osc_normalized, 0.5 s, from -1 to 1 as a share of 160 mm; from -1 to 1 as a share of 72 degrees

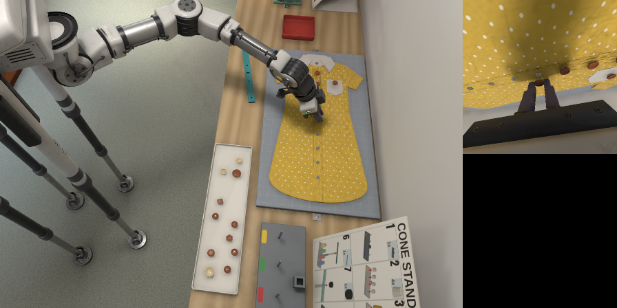R 930 -243 56, 46 -22 -86, 43 90 0, 18. Base. Camera 438 -766 984, 16 46 -88, 94 -33 0

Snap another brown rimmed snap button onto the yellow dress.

[0.005, 0.000, -0.083, 0.000, 0.000, 0.000, 1.00, 0.000, 0.000, 0.000]
